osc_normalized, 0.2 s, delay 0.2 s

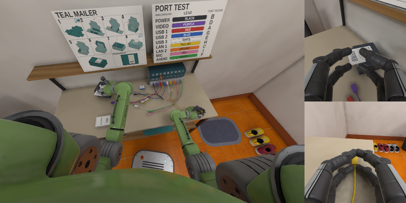R 491 -320 27, 42 -84 -34, -89 -45 0, 0, tips 18 -2 147, 18 6 148, -18 8 147, -18 -10 147. L 495 405 187, 31 83 -47, 94 -35 0, 13, tips 18 15 146, 18 -14 147, -18 -14 147, -18 15 147. Base. Camera 99 10 734, 52 7 -85, 13 -99 0

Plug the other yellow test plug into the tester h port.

[0.118, 0.017, 0.237, -0.037, -0.082, 0.096, 1.00, 0.000, 0.000, 0.000, 0.000, 0.000, 0.000, 0.000, 0.000, 0.000, 0.000, 0.000, 0.000, 0.000, 0.000, 0.000, 0.000, 0.000, 0.000, 0.80, 0.000, 0.000, 0.000, 0.000, 0.000, 0.000, 0.000, 0.000, 0.000, 0.000, 0.000, 0.000, 0.000, 0.000, 0.000]
